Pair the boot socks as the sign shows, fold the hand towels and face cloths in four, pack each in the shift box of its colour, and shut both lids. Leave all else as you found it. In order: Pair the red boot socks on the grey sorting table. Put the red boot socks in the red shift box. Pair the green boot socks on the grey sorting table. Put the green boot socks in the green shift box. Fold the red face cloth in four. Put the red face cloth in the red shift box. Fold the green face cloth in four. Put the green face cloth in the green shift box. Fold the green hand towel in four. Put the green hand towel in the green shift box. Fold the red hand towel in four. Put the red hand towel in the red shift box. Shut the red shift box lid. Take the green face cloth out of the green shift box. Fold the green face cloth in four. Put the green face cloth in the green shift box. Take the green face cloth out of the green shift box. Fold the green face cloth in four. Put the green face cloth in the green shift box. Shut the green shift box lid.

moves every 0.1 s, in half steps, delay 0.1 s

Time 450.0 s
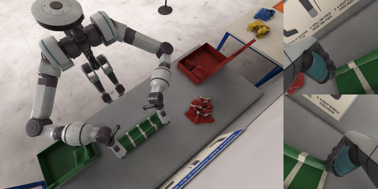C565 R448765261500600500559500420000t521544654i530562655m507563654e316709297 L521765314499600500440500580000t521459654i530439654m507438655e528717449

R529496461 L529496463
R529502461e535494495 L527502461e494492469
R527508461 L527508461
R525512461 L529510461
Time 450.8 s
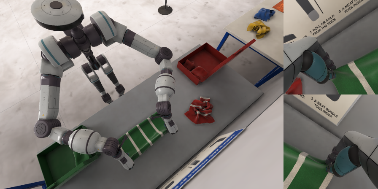C565 R460768246500600501559501420000t521544654i530562655m507563654e332710296 L532768299499600500440499580000t521459654i530439654m507438655e524716435

R527510461 L527510463
R527510461e541496497 L529510461e491494464
R527512463 L527512461e489492464
R527512463 L527510463
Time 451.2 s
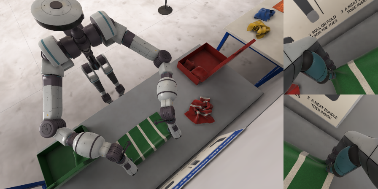C565 R465770238500600500559501420000t521544654i530562655m507563654e341710296 L539771291499600500440499580000t521459654i530439654m507438655e522715426

R525508465 L525506467
R522506471 L522506471
R515506478 L515506478
R510504485 L510504485
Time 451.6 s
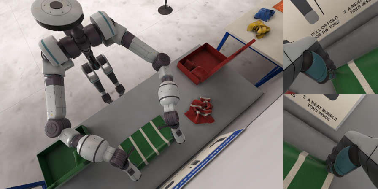C565 R471772231500600500560501420000t521544654i530562655m507563654e349710296 L544772284499600500440499580000t521459654i530439654m507438655e519714420

R503502490 L507504493
R503502496 L503500496
hold
hold
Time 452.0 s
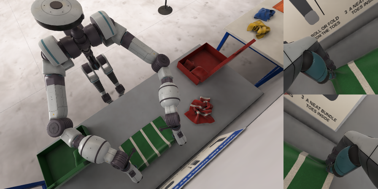C565 R472772229500600500559500420000t521544654i530562655m507563654e350710296 L545773283500600500440500580000t521459654i530439654m507438655e518714419

hold
R496494503 L497496504
R493488509 L493488509
R488480515 L488480515
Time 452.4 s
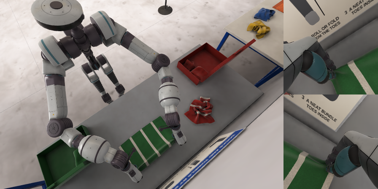C565 R471771231500600500559500420000t521544654i530562655m507563654e348710296 L544771284500600500440500580000t521459654i530439654m507438655e519714420

R483476520 L483476520
R481476524 L481478524502502500500
R483478524 L483480524
R483482524502500502500e474488495 L483484524e515492522
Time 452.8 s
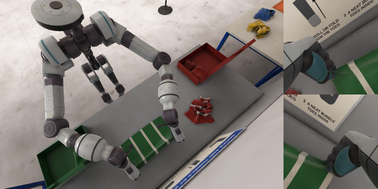C565 R467766235500600499559499419000t521544654i530562655m507563654e342709295 L540767288500600500441500581000t521459654i530439654m507438655e522714425

R482484526504500503500 L482484526502500502500
R480484526504500503500 L482486528504500503500
R480488528504500503500 L480488528504500503500
R480494530504500503500 L478494527504500503500
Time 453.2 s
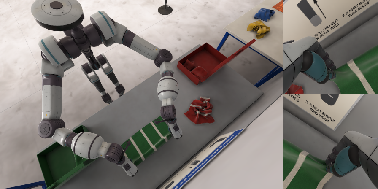C565 R463763241499600501559502419000t521544654i530562655m507563654e337707294 L536764294499600501441499581000t521459654i530439654m507438655e524713430

R478498529504500503500 L480498528504500503500
R480502530506500503500 L478502527505500505500
R480502528 L480502530
R480504526504500503500 L480504528504500503500
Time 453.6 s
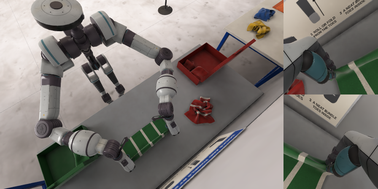C565 R459763247497600504559505419000t521544654i530562655m507563654e331708295 L532764300497600504441495580000t521459654i530439654m507439655e526714435

R480506528503500504500e480496499 L480508528504500503500e508498519
R480510528503500504500e482496500 L480510528504500503500
R480516526506500503500e482502502 L482514526504500503500
R485520522 L483518522503500504500
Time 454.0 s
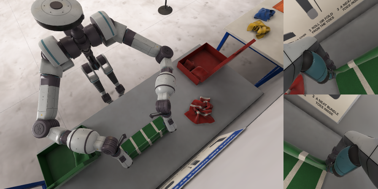C565 R454765253495600506559508420000t521544654i530562655m507563654e327708295 L527766306496600506441493580000t521459654i530439654m507439655e527714439

R488518517504500503500 L488518517504500503500
R492514513 L492514511504500503500
R495510507502500502500 L495510507
R496506503 L497506506
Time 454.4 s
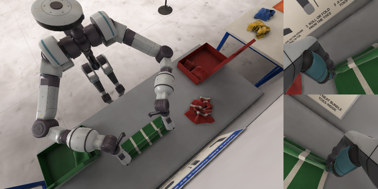C565 R452769256494600508559510420000t521544654i530562655m507563654e325709295 L525769309494600508441490580000t521459654i530439654m507439655e527716441

hold
hold
hold
hold
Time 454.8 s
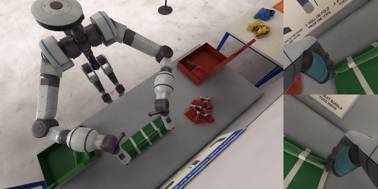C565 R452769256494599508559510420000t521544654i530562655m507563654e325709295 L525769309494600508441490580000t521459654i530439654m507439655e527716441

hold
hold
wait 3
R497502504498500498500 L497502504498500498500
R493504509495500495500 L493504509495500495500
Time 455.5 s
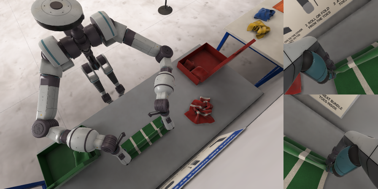C565 R452769256494600508559509420000t521544654i530562655m507563654e325709296 L525769309495600508441491580000t521459654i530439654m507439655e527716441

R488508515489500492500 L490508517491500493500
R485510520487498490500 L487510519487500490500
R485512520487498490500 L487512519485500490500
R485512518487500490500 L487514519485500490500
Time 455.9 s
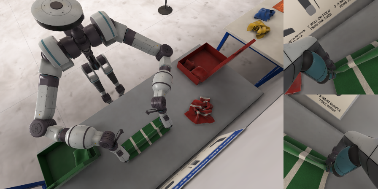C565 R449771259501600499560499420000t521544654i530562655m507563654e317712297 L523771313501600499440501580000t521459654i530439654m507439655e527719449

R487514519487500490500 L488514517487500490500t505464486
R488516517485500490500 L490516517487500490500
R488516515485500490500e470512512 L490514515485500490500
R488518517487500490500e472512512 L490516515487500490500
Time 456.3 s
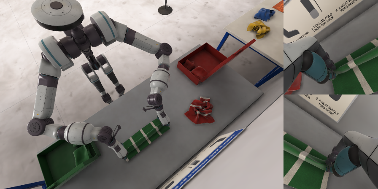C565 R447774263509599487559484421000t520544654i530562655m507563654e310715300 L520775316510599488441516579000t521459654i530439654m507438655e527723456

R490516515487500490500t505535486e474516515 L492516515487500490500
R492520513487500490500e476522515 L492518513485500490500
R493518509485500490500e478522515 L492520511485500490500
R491518509485500490500e478522515 L493518509487500490500
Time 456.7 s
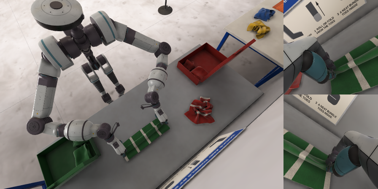C565 R445778265515597479557474422000t520544654i530562655m507563654e305719303 L519778318516596479443526577000t521459654i530439654m507438655e525727462

R493514507487500490500e482518516 L495516507487500490500
R495516507489500492500 L495514507489500492500
R497512506491500493500 L497510504491500493500
R499510504495500495500 L497510504
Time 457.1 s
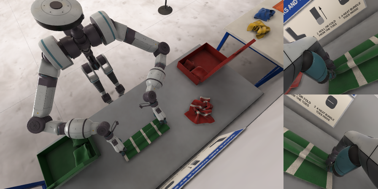C565 R444780266522593471556464425000t520544654i530562655m507563654e302723306 L518780319521593471444536575000t521458654i530438655m507438655e523730466

L500506502498500498500
hold
hold
hold
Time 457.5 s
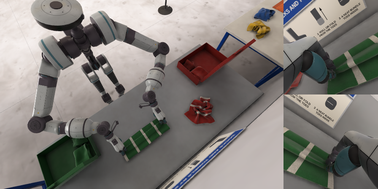C565 R444780266522593471555463425000t520545654i530562655m507563654e302724307 L518781320522593471445537575000t521458654i530438655m507438655e523731467

hold
R500496498502500502500t505534486i498478490m500491495 L500496498502500502500t505466486
R501492496505500505500t503521492i499490496m499501498 L503492496505500505500t503478492i500507497m499501497
R503488494509500507500t502496499i500514501m499513500 L505486495509500507500t501502498i500485501m498479501
R503486496513500510500t501478500i500529500m499526501 L503484494511500509500t501520500i500472501m499468500e515474482
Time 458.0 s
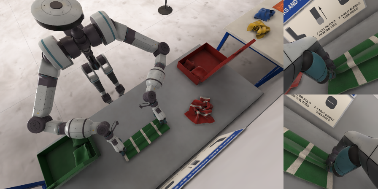C565 R444779266519595474556467424001t520545653i530565655m506568654e303722305 L518780319519595474444532576003t521457653i530435655m506433655e524729465

R504482497515500510500t501473500i499529500m500523500 L503482494513500512500t501525500i499468499m500471500
R504482497515500510500i499519499m500517500 L503482494515500510500t500522501m501482499
R506482497513500510500t500491500i500510499m500511500 L501484494515502510500t500509500i500490499m500494499
R504484497513500512500 L501484494515502510500t500501500
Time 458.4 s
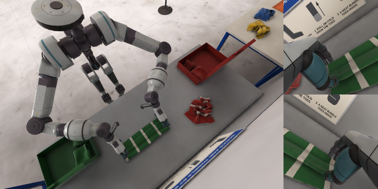C565 R445776266512598484558480421052t521520653i530593655m506592654e307718302 L518776318512598483442520579057t521481653i529404655m506404654e526724460

R507482495515500512500i500503500m500504500 L503484494515500512500t500499500
R507484495515500510500e524476485 L501484492515500512500
R509484495515500510500e524476485 L501486492513500510500
R507486495515500510500 L501486492513500510500
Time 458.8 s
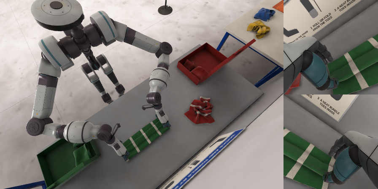C565 R446773265504600494559492420056t521520654i530596655m506596654e312713299 L519773317504600493441508580056t522480653i530404655m506404654e528720455

R508488497515500510500 L501486492515500510500
R509484495513500510500 L503484490515500510500
R508486497511500508500 L502486488513500510500
R508490497511500508500 L501490492511500508500
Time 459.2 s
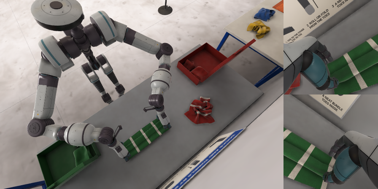C565 R448770265497600503559504420056t521520654i530596655m506596654e317710297 L519771316497600504441495581056t522480653i530404655m506404654e528718449

R506492497509500507500 L501490494507500505500
R504494499505500505500 L501494496506500503500
R502496500 L498498498
hold
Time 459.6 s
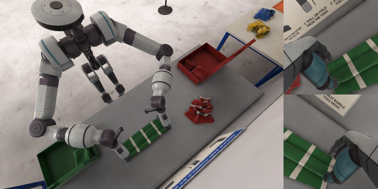C565 R448769265493599508559510420056t521520654i530596655m506596654e320709296 L518769315494599508441490580056t522480653i530404655m506404654e528716446

hold
hold
R508502503502500500500 L497502496502500502500
R513506506504500503500 L491504491
R521510507505500505500 L486508486505500505500e497498477
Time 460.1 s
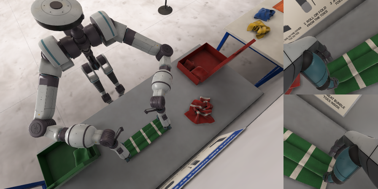C565 R450769265493599509559512420056t521520654i530596655m506596654e322710296 L517769314493599509441489580056t522480653i530404655m506404654e527717444

R525512509507500505500 L480512483507500505500e494498471
R526514514507500505500 L478514481507500505500
R523516511507502505500 L480518483509498507500
R521524511509500507500 L483522488509500507500
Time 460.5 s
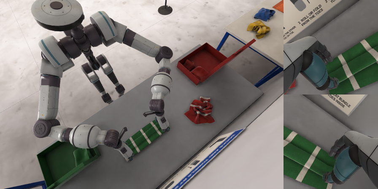C565 R454771267490598514558517421056t521520654i530596655m506596654e329711296 L514772311490598514442483579056t522480653i530404655m506404654e525717437

R515526506511500508500e532502500 L487524490509500507500
R509528505507500505500e522502501 L493528495507500505500
R501528506504500503500 L494530501506500503500
R492524513 L491524511
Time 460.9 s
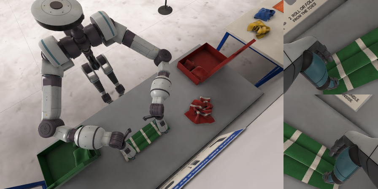C565 R457777269485597520557525422056t521520654i530596655m506596654e334712296 L511778310485597520443475578056t522480653i530404655m506404654e523719434

R487512519 L486512516
R483504522500500500500 L485504522
R480500526 L482502526
R480500526 L482500526
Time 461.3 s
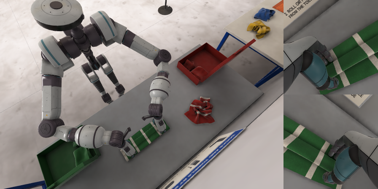C565 R454780273485597521557526422056t521520654i530596655m506596654e330714297 L508780313485597521443474578056t522480653i530404655m506404654e523720437

R483500524 L480500526
R483500524 L480500526e508498519
R482498526 L483498524
R480498526 L483494524
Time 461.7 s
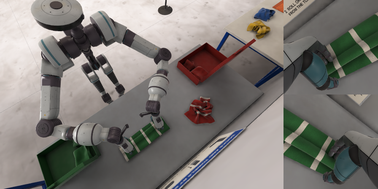C565 R449780279485597521557525422056t521520654i530596655m506596654e326714297 L504780320485597520443475578056t522480653i530404655m506404654e525720442

R482494526e482492500 L480494526
R483492524 L483494524
R483492524 L483494524
R480496526 L482496526
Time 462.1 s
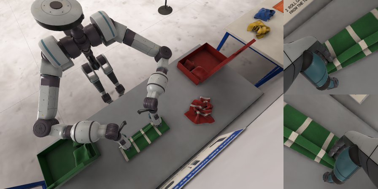C565 R445778285485597520557525422056t521520654i530596655m506596654e321713298 L500779325485597520443475578056t522480653i530404655m506404654e526721446

R483492524 L483492524
R485484518 L485484520
R490480517 L488480517
R492474513 L491474511
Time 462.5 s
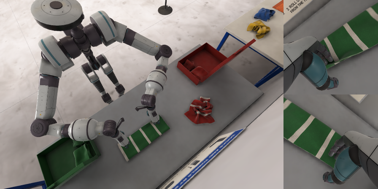C565 R442775289485597521557525422056t521520654i530596655m506596654e318713298 L496776330485597520443475578056t522480653i530404655m506404654e526720449

R495472507 L495472507
R497472504 L497472504
R498476502 L498476502e508486499
R500482502 L500482502
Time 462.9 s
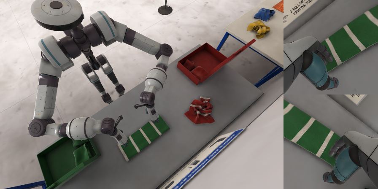C565 R441770290485597521557525422056t521520654i530596655m506596654e317711297 L496770331485597520443475578056t522480653i530404655m506404654e528718449

R500488500e501488494 L500488500
R500494500 L500494500
L500498500
R500500500
